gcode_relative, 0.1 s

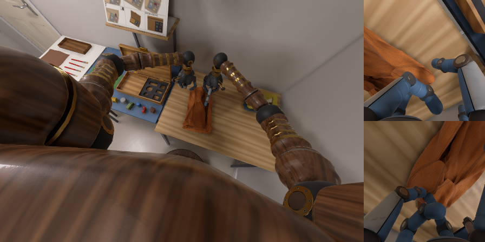R 705 -11 107, -9 0 -100, 0 100 0, 0, tips 0 -7 177, 140 0 161, 0 12 179, 26 0 113. L 682 176 109, 0 0 -100, -1 100 0, 50, tips 0 35 179, -26 0 114, 0 -35 179, -140 0 160. Base. Head 18 69. Camera 92 19 931, 34 11 -93, 31 -95 0

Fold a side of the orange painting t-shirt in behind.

T1 G91 G1 X0.1 Y-6.0 Z3.8
T2 G91 G1 X0.0 Y0.0 Z0.0 A0.0 B0.0 C0.0 S50.0
